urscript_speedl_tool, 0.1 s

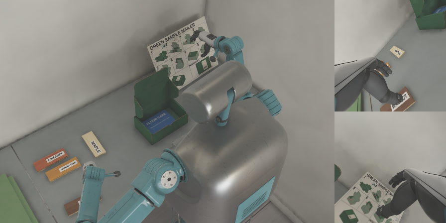R 153 1001 1270, -30 87 39, -53 -50 69, 72, tips 15 4 124, 21 90 125, 4 90 126. L -286 1247 711, 0 100 0, 50 0 -87, 65, tips 15 -7 124, 21 -86 125, 4 -87 125. Base. Camera 2181, 1 75 66, 100 -1 0

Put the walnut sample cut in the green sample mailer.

speedl(in_tool([0.000, 0.000, 0.000, 0.00, 0.00, 0.00]), a=5) # right
rq_move(65) # right
set_thumb([0.000, 0.000, 0.000]) # right
set_index([0.000, 0.000, 0.000]) # right
set_middle([0.000, 0.000, 0.000]) # right
speedl(in_tool([0.000, 0.000, 0.000, 0.00, 0.00, 0.00]), a=5) # left
rq_move(84) # left
set_thumb([0.000, 0.000, 0.000]) # left
set_index([0.000, 0.000, 0.000]) # left
set_middle([0.000, 0.000, 0.000]) # left
set_base([0.025, 0.213, -0.01])
